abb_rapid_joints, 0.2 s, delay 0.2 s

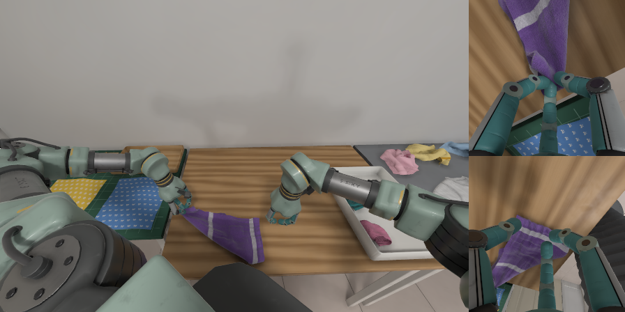R joints 85 -4 -98 85 -123 92 30, 439 136 904, 1 8 -100, -85 -53 -5, 31, tips 0 -47 146, 10 6 147, -10 6 147. L joints 98 98 -125 119 -113 64 -143, 298 456 854, 14 -21 -97, -83 -56 0, 4, tips 0 20 146, 4 -1 145, -5 3 147. Torso joints 397. Base. Head 37 39. Camera 93 56 1442, 62 47 -63, 61 -80 0
T_ROB_R: MoveAbsJ [84.6,-4.1,-98.0,84.5,-122.8,92.2,29.9], vmax, fine, tool0;
T_ROB_R: g_MoveTo 30.9;
T_ROB_R: Set_thumb [0.0,-46.7,146.5];
T_ROB_R: Set_index [10.2,6.1,146.8];
T_ROB_R: Set_middle [-10.2,5.7,146.5];
T_ROB_L: MoveAbsJ [97.7,97.6,-124.8,118.8,-112.8,63.7,-143.1], vmax, fine, tool0;
T_ROB_L: g_MoveTo 3.8;
T_ROB_L: Set_thumb [0.0,19.7,145.7];
T_ROB_L: Set_index [3.8,-1.3,144.9];
T_ROB_L: Set_middle [-5.0,3.4,147.1];
Set_torso [396.7];
Set_base [0.0,0.0,0.0];
Set_head [37.3,39.1];

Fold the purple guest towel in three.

T_ROB_R: MoveAbsJ [82.0,-10.7,-100.8,79.2,-123.8,91.3,28.4], vmax, fine, tool0;
T_ROB_R: g_MoveTo 31.0;
T_ROB_R: Set_thumb [0.0,-47.2,146.2];
T_ROB_R: Set_index [10.0,5.9,146.7];
T_ROB_R: Set_middle [-10.2,5.5,147.1];
T_ROB_L: MoveAbsJ [97.7,97.6,-124.8,118.9,-112.9,63.8,-143.1], vmax, fine, tool0;
T_ROB_L: g_MoveTo 14.8;
T_ROB_L: Set_thumb [0.0,5.3,138.8];
T_ROB_L: Set_index [-14.8,8.6,131.0];
T_ROB_L: Set_middle [21.1,12.3,128.9];
Set_head [37.2,39.1];
